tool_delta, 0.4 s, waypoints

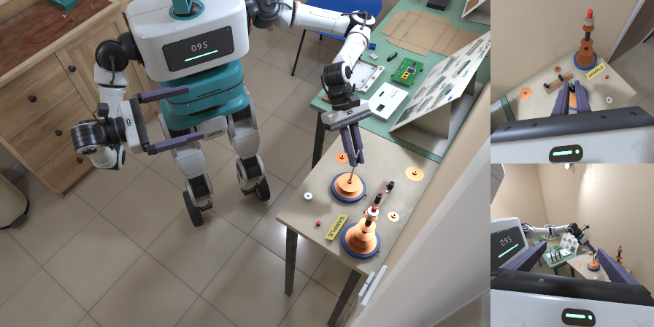R -190 678 641, 94 7 33, 30 24 -92, 128. L 254 907 628, 24 80 -55, -91 -1 -41, 14. Base. Camera 1074, -6 82 57, 100 8 0

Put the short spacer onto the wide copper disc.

R500500500500500500500 L454500561501500500486 B500500500
